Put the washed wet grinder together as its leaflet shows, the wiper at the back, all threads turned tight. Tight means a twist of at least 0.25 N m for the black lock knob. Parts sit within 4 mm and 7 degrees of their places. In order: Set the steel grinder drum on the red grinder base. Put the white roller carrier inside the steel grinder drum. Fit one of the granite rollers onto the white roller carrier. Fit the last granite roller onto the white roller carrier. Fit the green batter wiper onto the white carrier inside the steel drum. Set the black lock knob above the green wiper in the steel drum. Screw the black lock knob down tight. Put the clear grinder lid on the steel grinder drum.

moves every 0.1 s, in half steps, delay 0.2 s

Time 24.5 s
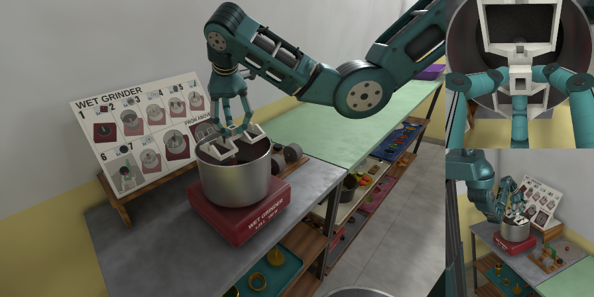C529 R499563380501600501517501401021t500482651i518510652m485509651e560533350

R502510500t501531480i462476467m536481471
Rt501531480i462476467m536481471
Rt501531480i462476467m536481471
R500500500t501531480i462476467m536481471
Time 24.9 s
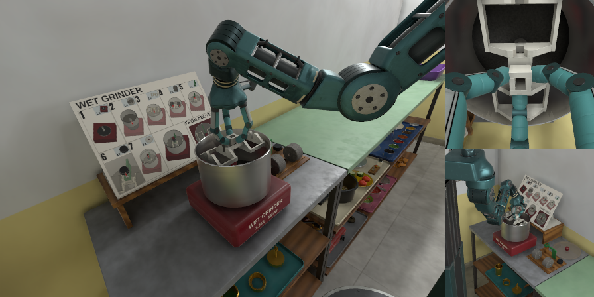C529 R499566381500600501517501401021t500482651i518510652m485509651e561535350

R498508500498500498500t501531479i462476466m536481471
R496518497499502496500t501531479i462476466m536481471
R494526497t501531479i462476466m536481471
R496530497t501531480i462475467m536481472
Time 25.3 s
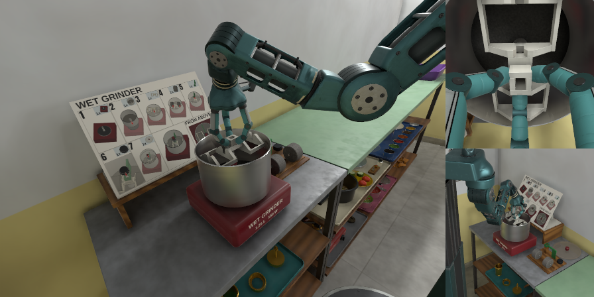C529 R498568380501600500516500401021t500482651i518510652m485509651e561534350

R500530500t501531480i462475467m536481472
R502530500i462475466m536481471
R502532500t501531479i462475466m536481471
R502536500t501531480i462475466m536481472
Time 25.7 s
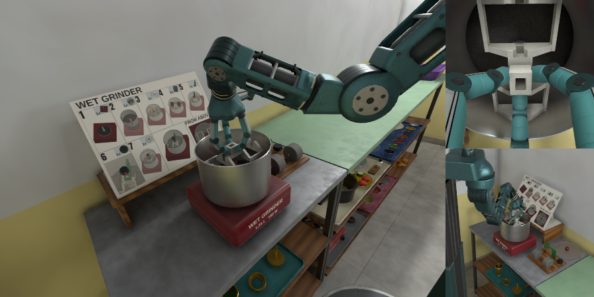C529 R498574380502600500516500401021t500482651i518510652m485509651e562535349

R500540500t501531480i462475466m536481472
R500540500t501531480i462475466m536481472
R500536500t501531480i462475466m536481472
R500526500500498500500t501531480i462475466m536482472
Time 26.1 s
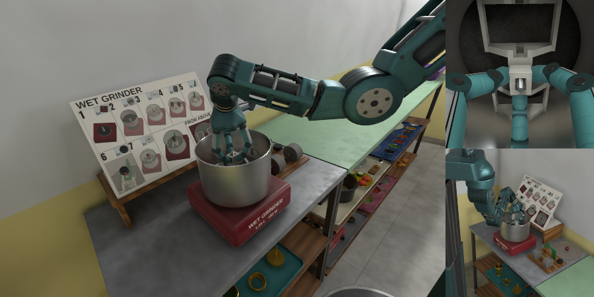C529 R498582380502600500516500401021t500482651i518510652m485509651e563536349

R500514500t501531479i462475465m535482472
Rt501531479i462475465m535482472
Rt501531479i462475465m535482472
Rt501531480i462475466m535482473
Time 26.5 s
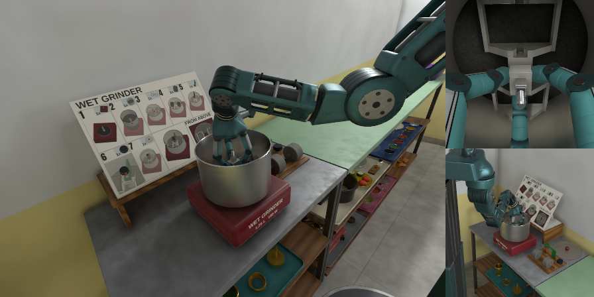C529 R498586380502600500517500401021t500482651i518510651m485509651e564537349

Rt501524486i469479477m528486482
Rt500509496i488492494m510495495
R500500498t500499500i500500501m500500501
Rt500499500i501500500m499500500
Rt500499500i501501500m499501500
Rt500499499i501501499m498501499
Rt500495500i504502500m493504500
